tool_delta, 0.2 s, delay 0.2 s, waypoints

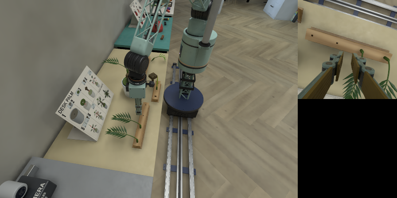R -47 712 586, 0 100 1, 1 1 -100, 24. Base. Camera 1583, 1 72 69, 100 -2 0

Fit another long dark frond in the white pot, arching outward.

R504546529498499517500 B500500500
